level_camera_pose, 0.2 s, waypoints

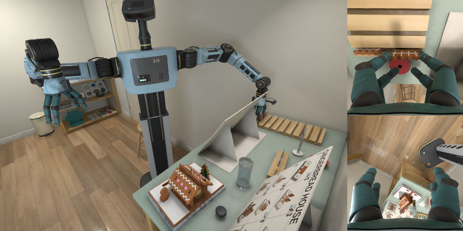R -421 243 570, 0 100 0, 27 0 96, 112, tips 19 -66 131, 19 66 131, -19 66 131, -19 -66 131. L 515 546 986, 0 100 0, -71 0 -70, 51, tips 19 34 131, 19 -34 131, -19 -21 129, -19 21 129. Base. Camera 606, -4 45 89, 100 8 0
R395561393500600500527500596112t500500500i500500500m500500500r500500500 L629637496500600500429500430051t500500500i500500500m500500500r500500500 B500500500

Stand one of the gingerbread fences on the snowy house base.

R395561392500600500527500596112 L629635496500600500429500430036t500496500i500507499m500494501r500506501
